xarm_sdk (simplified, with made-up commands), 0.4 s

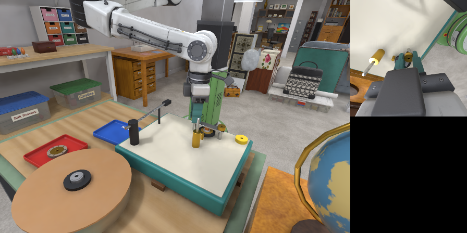R 526 324 919, 0 0 -100, -71 -70 0, 23. Base. Camera 981 618 1208, -67 -57 -47, -66 75 4
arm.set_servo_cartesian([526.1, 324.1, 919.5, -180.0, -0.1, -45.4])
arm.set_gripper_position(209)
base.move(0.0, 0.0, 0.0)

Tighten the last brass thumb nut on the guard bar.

arm.set_servo_cartesian([526.2, 324.2, 920.1, -180.0, -0.1, -97.0])
arm.set_gripper_position(0)
